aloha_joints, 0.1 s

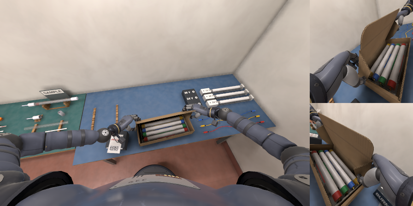R joints 23 50 -53 74 -44 37 101, 489 -219 907, 1 48 -88, 67 65 37, 34, tips 16 37 121, 19 89 124, 3 83 125, -13 76 122, -27 77 109. L joints 39 53 -97 102 -55 -21 133, 422 121 899, 15 -44 -88, -86 39 -34, 44, tips 9 -21 123, 20 -83 125, 3 -77 125, -12 -71 122, -27 -74 110. Torso joints 892. Base. Head 0 56. Camera 121 3 1592, 57 0 -82, 0 -100 0
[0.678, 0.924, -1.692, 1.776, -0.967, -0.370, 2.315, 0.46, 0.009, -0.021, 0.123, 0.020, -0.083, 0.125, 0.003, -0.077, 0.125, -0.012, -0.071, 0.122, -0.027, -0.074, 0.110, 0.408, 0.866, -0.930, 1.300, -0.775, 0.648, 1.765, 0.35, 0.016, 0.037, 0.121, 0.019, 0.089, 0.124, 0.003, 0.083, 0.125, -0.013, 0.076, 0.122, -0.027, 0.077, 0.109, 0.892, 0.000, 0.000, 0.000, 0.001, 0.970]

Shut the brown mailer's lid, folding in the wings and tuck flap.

[0.641, 0.888, -1.695, 1.753, -0.997, -0.407, 2.296, 0.30, 0.016, -0.038, 0.120, 0.020, -0.067, 0.124, 0.004, -0.070, 0.124, -0.012, -0.072, 0.122, -0.027, -0.073, 0.110, 0.364, 0.837, -0.915, 1.254, -0.771, 0.670, 1.679, 0.20, 0.016, 0.039, 0.120, 0.020, 0.072, 0.124, 0.004, 0.074, 0.124, -0.013, 0.074, 0.122, -0.027, 0.076, 0.109, 0.891, 0.000, 0.000, 0.000, 0.001, 0.968]
